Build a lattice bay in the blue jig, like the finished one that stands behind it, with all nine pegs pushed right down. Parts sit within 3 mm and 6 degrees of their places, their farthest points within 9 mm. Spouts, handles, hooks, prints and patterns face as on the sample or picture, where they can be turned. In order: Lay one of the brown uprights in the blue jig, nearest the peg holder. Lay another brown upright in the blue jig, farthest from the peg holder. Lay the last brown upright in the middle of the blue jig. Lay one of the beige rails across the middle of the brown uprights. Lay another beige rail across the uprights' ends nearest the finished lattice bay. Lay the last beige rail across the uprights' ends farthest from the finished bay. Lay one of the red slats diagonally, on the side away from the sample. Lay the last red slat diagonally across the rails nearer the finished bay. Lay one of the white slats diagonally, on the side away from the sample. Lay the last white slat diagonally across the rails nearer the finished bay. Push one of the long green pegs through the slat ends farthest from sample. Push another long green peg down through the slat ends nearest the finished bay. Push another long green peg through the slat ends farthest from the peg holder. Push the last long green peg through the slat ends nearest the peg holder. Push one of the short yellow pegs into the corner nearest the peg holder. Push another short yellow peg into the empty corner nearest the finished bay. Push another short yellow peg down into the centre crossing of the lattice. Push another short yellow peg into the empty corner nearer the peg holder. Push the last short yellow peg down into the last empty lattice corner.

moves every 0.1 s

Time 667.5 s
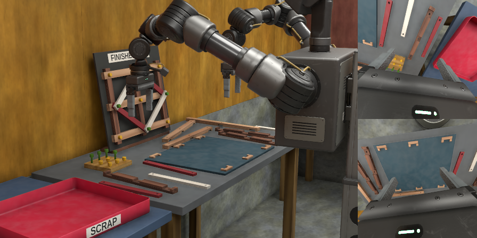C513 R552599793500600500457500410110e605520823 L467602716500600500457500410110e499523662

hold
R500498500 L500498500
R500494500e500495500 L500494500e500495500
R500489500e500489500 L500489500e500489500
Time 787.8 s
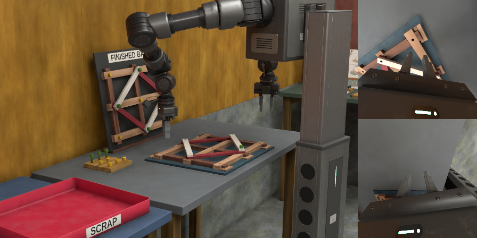C513 R600634883500600500595500468034e617541937 L484642795500600500477500597026e466533751

L445497489
L445498489
L445497489500499501500
L445497489e499493499
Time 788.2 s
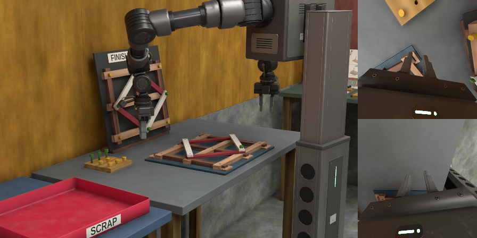C513 R600634883500600500595500468034e617541937 L461641790500600500477500597026e466530745

L445498489
L447500489500500500500
L451503489
L456507490
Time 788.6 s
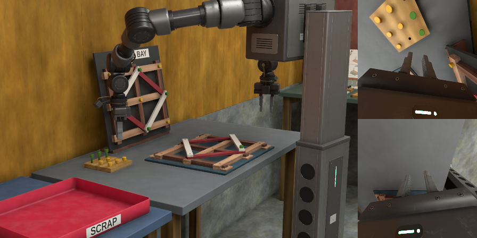C513 R600634883500600500595500468034e617541937 L439641785501600500477500597026e466530748

L468512493
L479516496
L489514498
L497510499
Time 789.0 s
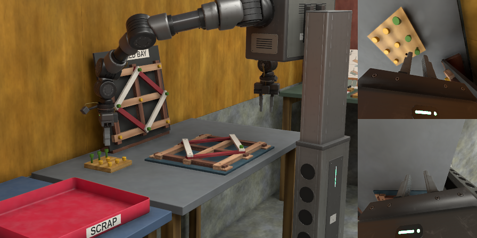C513 R600634883500600500595500468034e617541937 L429647783501600500477500597026e466536754

L500506499e502508499
hold
L500500500
hold
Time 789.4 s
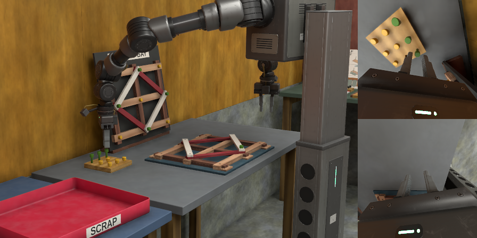C513 R600634883500600500595500468034e617541937 L429649782500600500477500597026e467538754

hold
hold
hold
L500502499
L500505499
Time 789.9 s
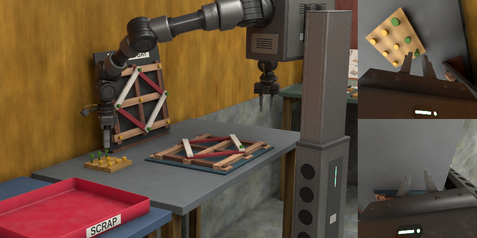C513 R600634883500600500595500468034e617541937 L429649782500600500477500597026e467538754

L500509500
L500511500
L500510500
L500506500
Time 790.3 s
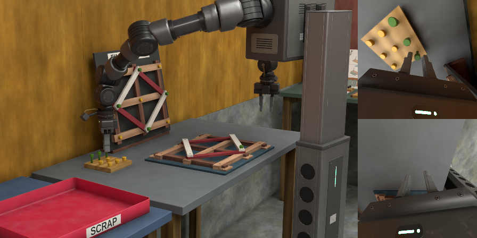C513 R600634883500600500595500468034e617541937 L429653782500600500477500597026e468541756

L500502500
hold
L500500499500500500474
hold
hold
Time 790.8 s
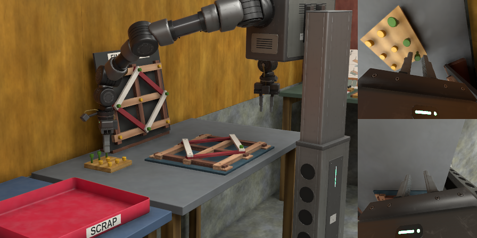C513 R600634883500600500595500468034e617541937 L429653782500600500477500597018e468542756

hold
hold
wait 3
L501494500
L502488500
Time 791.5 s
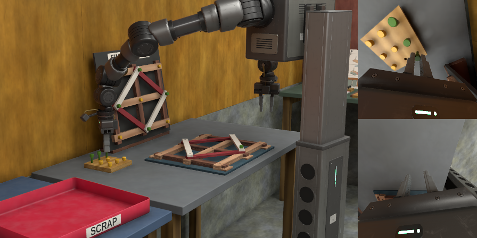C513 R600634883500600500595500468034e617541937 L429653782500600500477500597014e468541756

L505477503
L512471507
L527472515
L541479522
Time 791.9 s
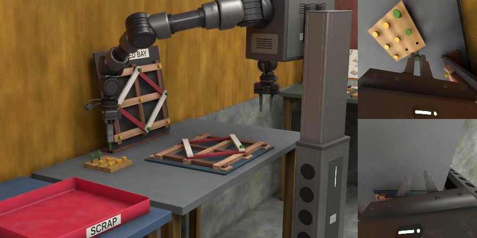C513 R600634883500600500595500468034e617541937 L434643785500600500476500597014e466533750

L549485528
L551490529e499493504
L552492530e499497511
L551494528e499499516
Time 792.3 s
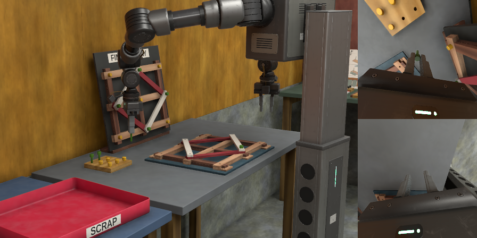C513 R600634883500600500595500468034e617541937 L455637797500600500476500597014e465530750

L552495529e500503521
L551494529e500502526
L552493529
L551494528
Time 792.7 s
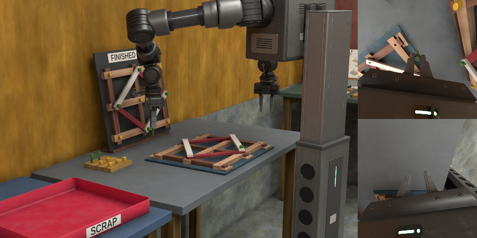C513 R600634883500600500595500468034e617541937 L476635809500600500476500597014e465531760

L552494530
L551497529
L548500527500499500500
L543504523e512509542
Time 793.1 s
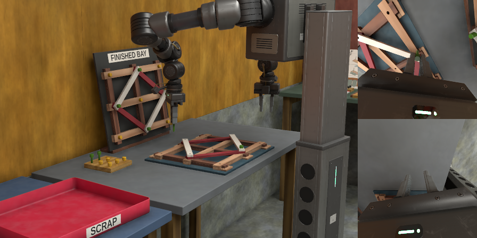C513 R600634883500600500595500468034e617541937 L497634821500600500476500597014e468535777

L531511517
L520517511
L509517505
L502512501
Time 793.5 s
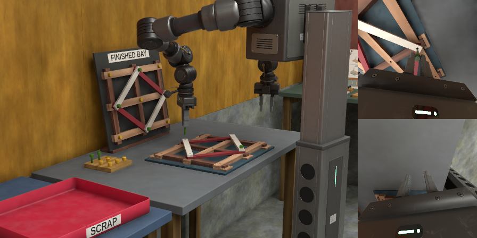C513 R600634883500600500595500468034e617541937 L507639827500600500476500597014e472540787

hold
hold
L500500500
hold
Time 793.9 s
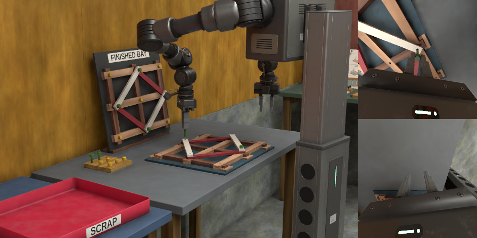C513 R600634883500600500595500468034e617541937 L506641827500600500476500597014e472541786

hold
hold
hold
L500503500
L501507500
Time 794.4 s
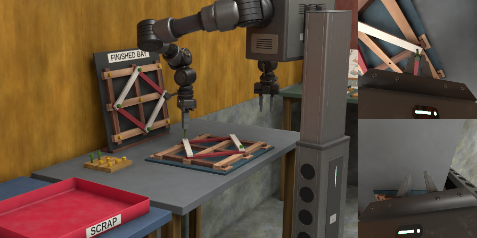C513 R600634883500600500595500468034e617541937 L506641827500600500476500597014e472541786

L501509500
L500509500
L499510500
L500512500
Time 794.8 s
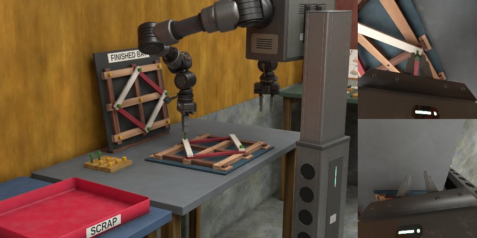C513 R600634883500600500595500468034e617541937 L506645827500600500476500597014e473544786

L500514500
L500515500
L500515500
L500515500
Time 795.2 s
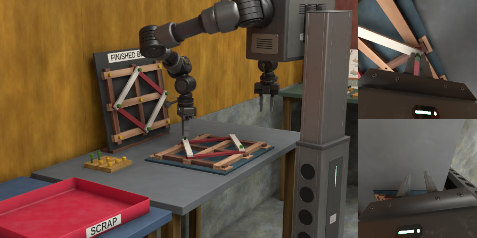C513 R600634883500600500595500468034e617541937 L506650827500600500476500597014e474547786

L500513500
L500510500
hold
hold
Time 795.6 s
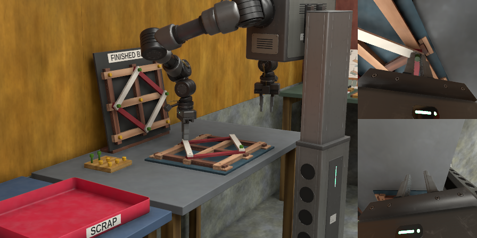C513 R600634883500600500595500468034e617541937 L506653827500600500476500597014e475549786

hold
L500502500
L500500500500500500510
L500500500500500500508
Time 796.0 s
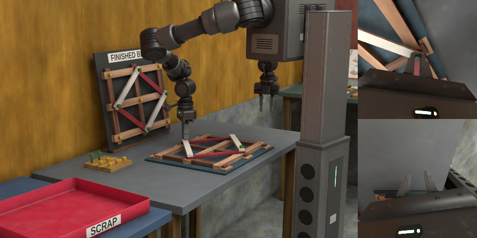C513 R600634883500600500595500468034e617542937 L506653827500600500476500597014e475549786

hold
hold
L500499500
L500495500
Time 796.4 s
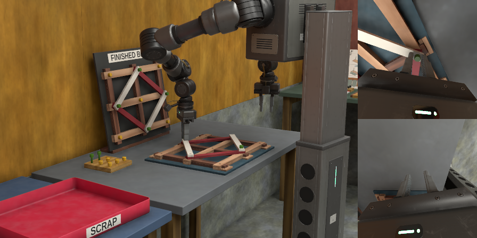C513 R600634883500600500595500468034e617541937 L506653827500600500476500597022e475549786

L500491500
L500490500
L500492500
L500495500
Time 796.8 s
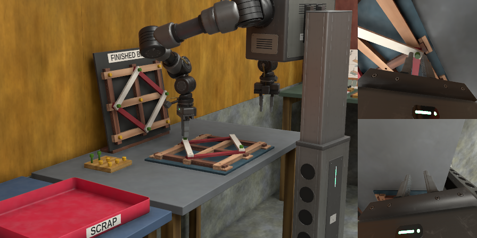C513 R600634883500600500595500468034e617541937 L506649827500600500476500597022e474547786

hold
hold
L501500500500500500478
hold
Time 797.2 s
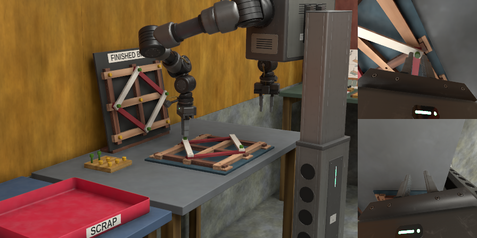C513 R600634883500600500595500468034e617541937 L506649827500600500476500597021e474547786

hold
L500500500
hold
hold
hold
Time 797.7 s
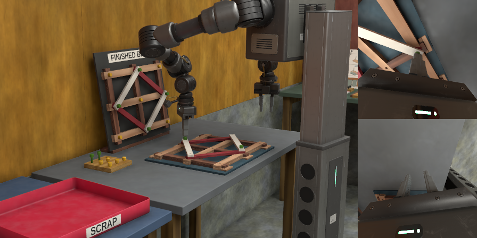C513 R600634883500600500595500468034e617541937 L506649827500600500476500597000e474547786

L500504500
L500508500
L500509500e502503502
L500509500
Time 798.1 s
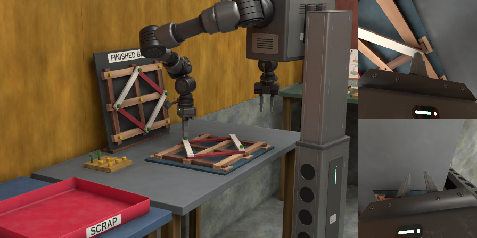C513 R600634883500600500595500468034e617541937 L506650827500600500476500597000e475547786

L500510500
hold
hold
L500500500
